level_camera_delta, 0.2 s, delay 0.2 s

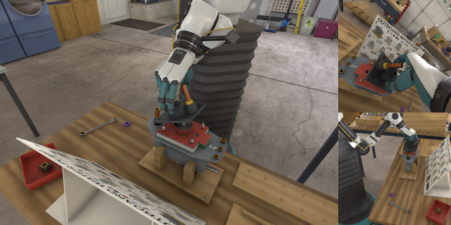R 22 288 419, -2 100 -3, -58 -4 -81, 53, tips 19 12 125, 25 81 125, 7 79 125, -9 40 61, -21 40 55. Base. Camera 562, 1 61 79, 100 -1 0

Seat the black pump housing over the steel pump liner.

R413577560497507513456t497520496i499486498m499490498r499500499l500500500 B500500500
